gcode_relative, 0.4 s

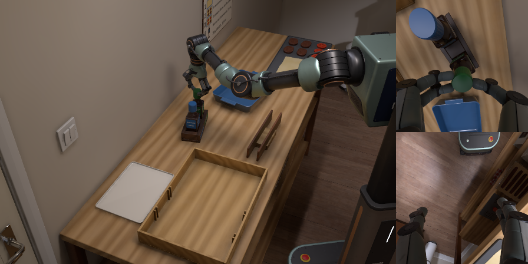R 535 -195 121, 0 0 -100, 0 100 0, 126, tips 0 -75 146, 12 74 147, -12 74 147. L 525 601 163, -2 0 -100, 81 58 -1, 27, tips 0 24 129, 12 -20 130, -12 -20 130. Base. Camera -1052 822 1229, 77 -11 -63, -14 -99 0

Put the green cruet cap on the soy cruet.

T1 G91 G1 X0.3 Y0.1 Z-0.1
T2 G91 G1 X0.3 Y-0.1 Z-0.1 A-0.1 B-0.3 C12.0 S37.4
T2 M100 (thumb) 0.0 9.1 1.9
T2 M100 (index) 0.0 -9.3 1.4
T2 M100 (middle) 0.0 -8.5 1.2
